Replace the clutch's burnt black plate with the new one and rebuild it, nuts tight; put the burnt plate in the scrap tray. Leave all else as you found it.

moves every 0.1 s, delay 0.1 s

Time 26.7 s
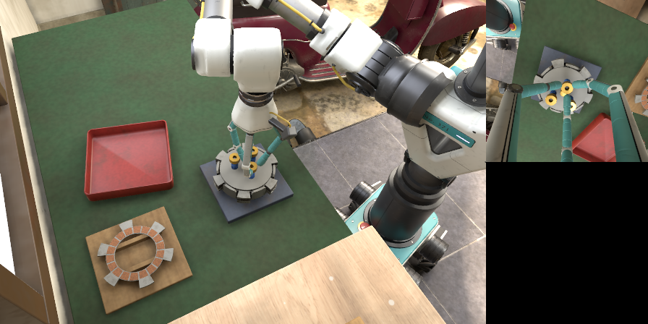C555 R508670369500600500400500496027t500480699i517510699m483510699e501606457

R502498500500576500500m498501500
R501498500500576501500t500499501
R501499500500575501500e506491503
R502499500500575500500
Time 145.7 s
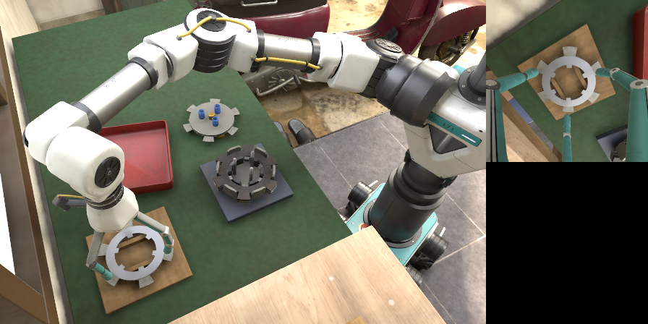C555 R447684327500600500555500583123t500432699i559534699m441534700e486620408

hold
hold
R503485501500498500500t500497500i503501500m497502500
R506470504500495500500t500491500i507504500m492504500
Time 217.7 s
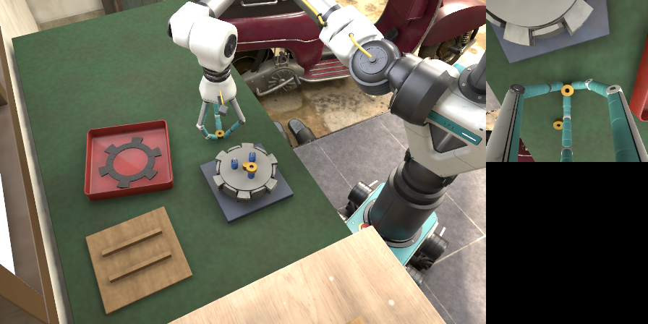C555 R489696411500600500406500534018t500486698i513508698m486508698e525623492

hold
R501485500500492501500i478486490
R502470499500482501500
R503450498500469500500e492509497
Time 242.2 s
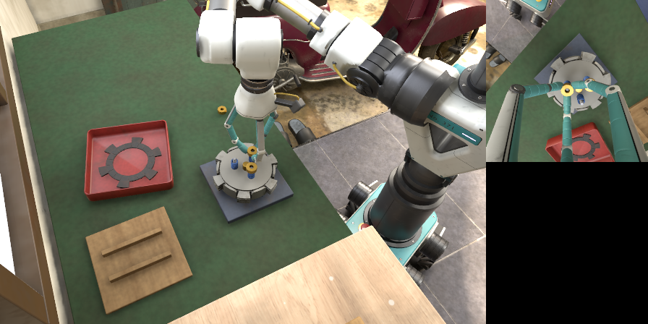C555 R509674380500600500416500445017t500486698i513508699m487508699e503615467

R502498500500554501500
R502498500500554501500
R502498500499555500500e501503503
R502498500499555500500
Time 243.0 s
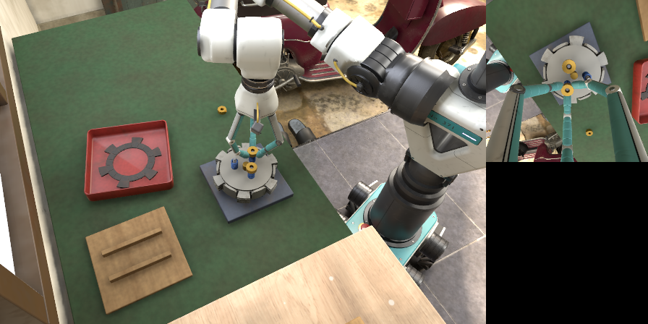C555 R509674380500600500424500565017t500486698i514508699m488508699e505612468

R502498500500545500500t500527489i463480481m534478481
R502498500500540500500t500528488i462480480e500503502
R502498500500537500500t500531487i459478477m538476478
R502498500500535500500t500531486m539476477
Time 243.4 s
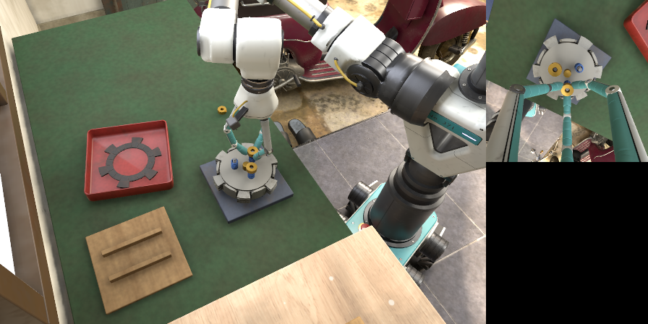C555 R509674380500600500461500592017t500486698i513508699m488508699e506611468

R502498500500535500500
R502498500500535500500
R502498500500535500500
R502498500500535500500
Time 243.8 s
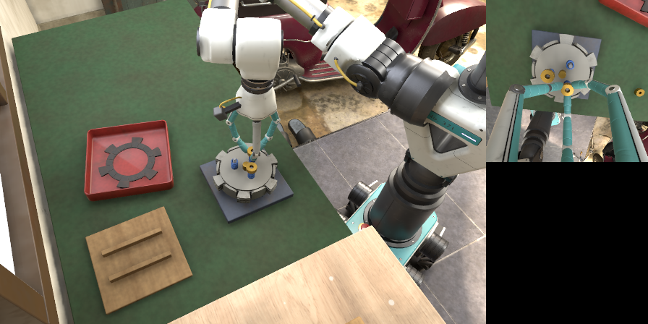C555 R509674380500600500506500600016t500486698i514507699m488508698e507609468

R502497500500535501500t500531487i457479477m537474478
R502497500500533501500
R502497500500528500500
R502498500500524500500
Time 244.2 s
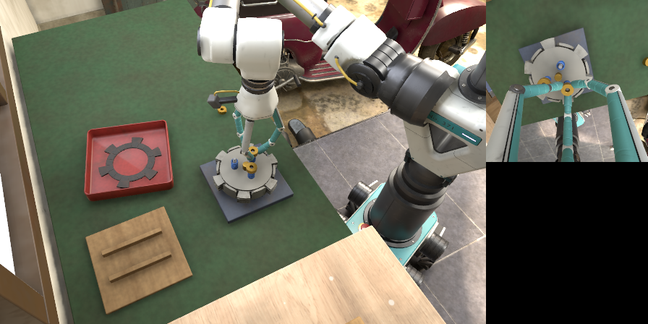C555 R509674380499600500540500591017t500486698i514506699m489509698e507607468

R501498500500522500500i456481476m536473478
R502497500500521500500
R502497500499521500500e499506502
R502498500499521500500i455482476m535472478
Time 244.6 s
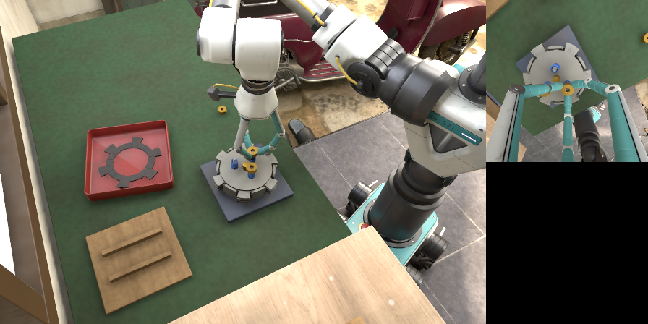C555 R509674379500600500563500578017t500486698i515506699m489509698e508606468

R502498500500521500500
R502497500500519500500
R502497500500514500500
R502497500500510500500t501531487i455483476m534471478
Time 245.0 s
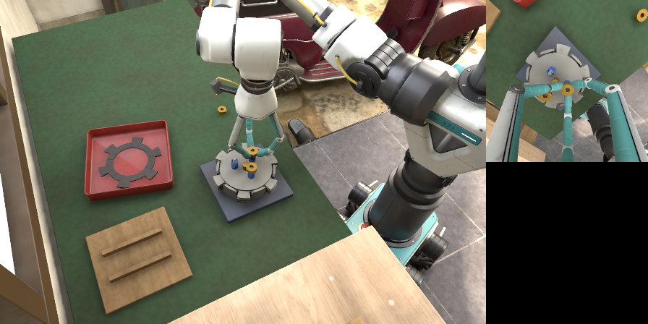C555 R509674379500600500580500560017t500486698i515506699m489509698e509606468

R502498500500508501500
R502498500500508501500
R502497500500507500500t501531487i454484476m534470478
R502497500500507500500
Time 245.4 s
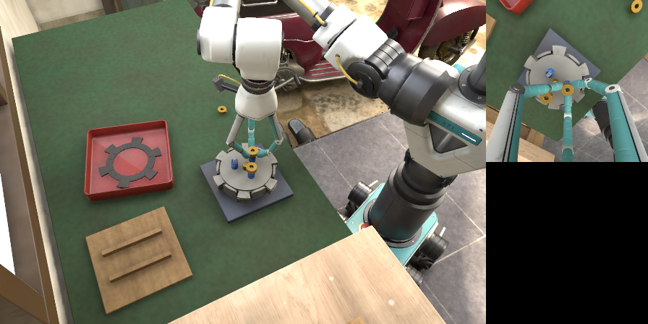C555 R509674379500600500585500552017t500486698i514506699m489508698e509605468

R502497500500507500500
R502497500500507500500
R502498500500508500500
R502498500500508500500
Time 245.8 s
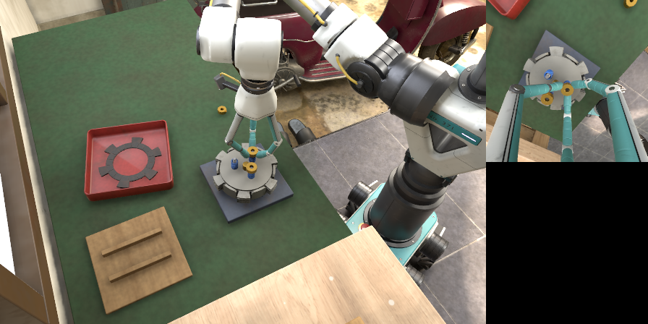C555 R509674380500600500589500547017t500486698i514507699m488508698e509604468

R502497500500508500500
R502497500500507500500
R502498500500507500500t501531487i454485476m534469478
R502498500500507501500
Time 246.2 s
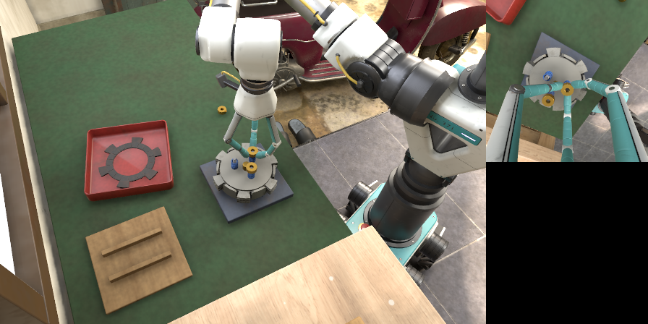C555 R509674379500600500593500538017t500486698i514507699m488508698e510604468

R502497500500508501500
R502497500500508500500
R502498500499508500500
R502498500499508500500
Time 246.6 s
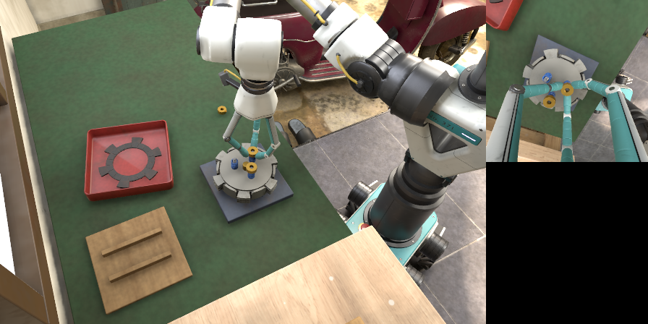C555 R509674380500600500595500530017t500486698i514507699m488508699e510603468

R502497500500507500500
R502497500500507500500
R502497500500507500500
R502497500500508501500
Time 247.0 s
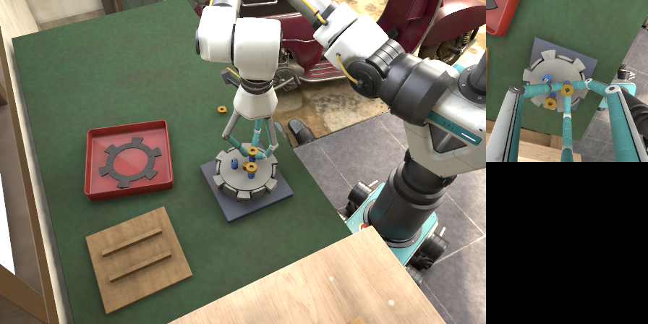C555 R508674380500600500597500522017t500486698i514507699m488508699e510603469

R502498500500508501500t501531487i453485475m534469477
R502498500500508500500t501531487
R502497500500508500500t501530487
R502497500500508500500t501531487
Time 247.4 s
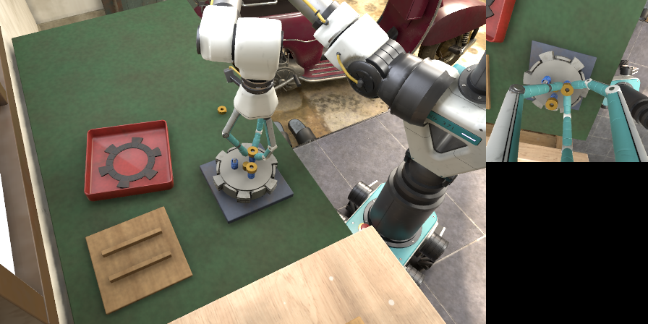C555 R508674380500600500599500514017t500486698i513507699m488508698e511602468

R502499500500500500500t501530487
Rt501530487
Rt501531487
Rt501531487
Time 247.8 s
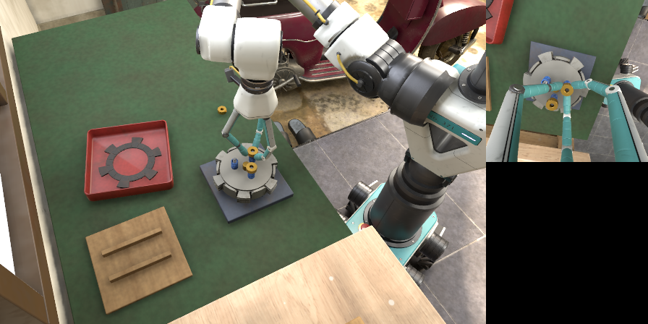C555 R509674380500600500599500515017t500485698i513507699m487507698e511602468

Rt501531487
Rt501528489i460482479m534475480
Rt501513496i480494493m515487493
Rt500499500i500501500m500500501
Ri500501500m499500500
Rt500499500i501501500m498500500
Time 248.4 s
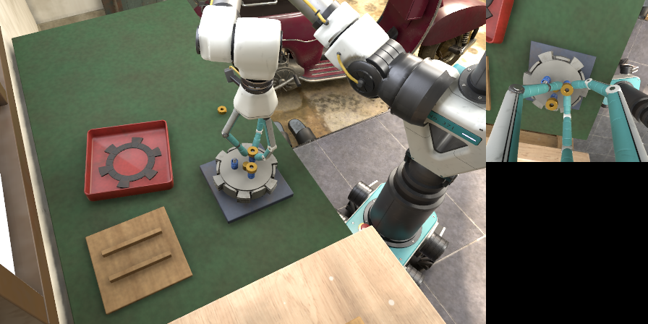C555 R509674380500600500599500514021t500483699i515508699m486508699e511602468

Rt500499500i501502500m498500500
Rt500498500m498501500
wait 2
Ri502501500m498501500
R501498500t500499500m498501500
R501490500500499500500m498501500
R501479500500497500500t500498501i502501500m498501500
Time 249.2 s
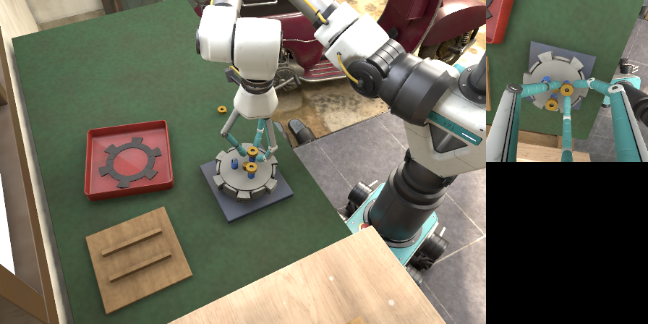C555 R509674380500600500599500514028t500480699i518510699m482510699e511602469

R499474506500488500500t500496501i503502500m497502500
R497477514500476501500
R490485532500460500500
R483492550500446500500
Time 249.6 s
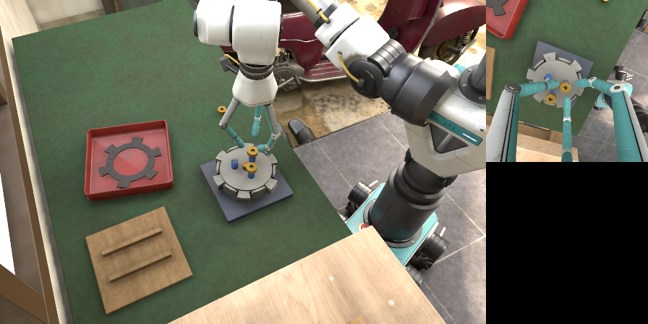C555 R507666384500600500593500538035t500476700i521512699m479512699e512606472

R484497549500450500500
R489500534500465500500
R495500518501481501500
R498499511502488501500
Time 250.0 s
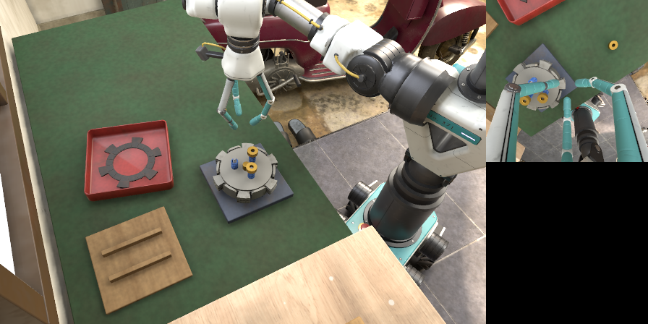C555 R502666398500600499565501576035t500476700i521512699m479512699e509629479

R499498509501491501500e499516501
R499498509501491500500e503509505
R498498509500491500500e505507506
R498498509500491500500e507504508
